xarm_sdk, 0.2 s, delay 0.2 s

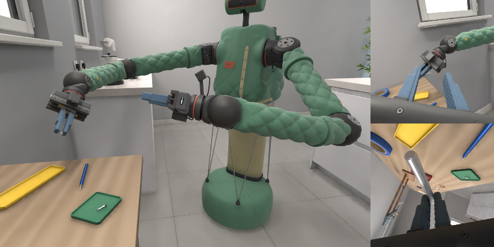R 1109 -110 148, 63 59 -50, -77 36 -53, 9. L 943 81 230, 35 -93 12, -84 -37 -40, 40. Camera 1354 505 348, -77 -56 -31, -59 81 -1
right.set_servo_cartesian([1108.8, -109.8, 148.3, -133.7, 43.2, -79.8])
right.set_gripper_position(68)
left.set_servo_cartesian([942.8, 81.5, 230.3, -72.9, -65.1, -175.2])
left.set_gripper_position(306)

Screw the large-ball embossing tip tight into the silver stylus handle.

right.set_servo_cartesian([1142.6, -117.0, 133.0, -150.7, 46.6, -104.6])
right.set_gripper_position(0)
left.set_servo_cartesian([942.5, 81.7, 230.3, -72.9, -65.1, -175.1])
